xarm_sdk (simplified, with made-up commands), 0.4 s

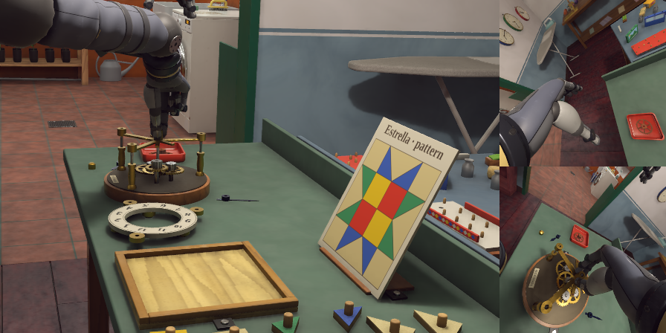R 461 -309 916, 3 3 -100, 56 83 4, 7, tips 15 35 124, 24 57 125, 7 58 125, -10 43 56, -22 42 51. L 631 -25 1109, 0 0 -100, -100 0 0, 96, tips 15 12 123, 21 -106 124, 4 -106 125, -13 -107 122, -28 -104 102. Base. Camera -137 -1465 1230, 55 79 -28, 83 -56 5
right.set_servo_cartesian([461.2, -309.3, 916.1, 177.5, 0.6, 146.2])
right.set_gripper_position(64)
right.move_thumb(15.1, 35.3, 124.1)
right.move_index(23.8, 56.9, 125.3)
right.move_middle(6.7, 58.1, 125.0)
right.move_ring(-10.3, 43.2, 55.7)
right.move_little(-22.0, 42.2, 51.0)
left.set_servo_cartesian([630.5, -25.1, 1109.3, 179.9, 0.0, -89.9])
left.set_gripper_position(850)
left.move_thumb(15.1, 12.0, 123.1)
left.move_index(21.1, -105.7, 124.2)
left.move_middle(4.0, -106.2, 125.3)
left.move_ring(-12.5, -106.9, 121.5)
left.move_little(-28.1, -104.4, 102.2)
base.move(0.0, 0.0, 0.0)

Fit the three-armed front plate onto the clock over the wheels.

right.set_servo_cartesian([460.6, -309.0, 913.7, 177.5, 0.6, 146.2])
right.set_gripper_position(0)
right.move_thumb(18.8, 54.1, 117.2)
right.move_index(20.8, 44.8, 120.7)
right.move_middle(6.3, 50.9, 121.8)
right.move_ring(-10.7, 42.8, 55.3)
right.move_little(-21.3, 41.4, 51.5)
left.set_servo_cartesian([630.4, -25.0, 1109.3, 180.0, 0.0, -89.9])
base.move(0.1, 0.0, 0.0)
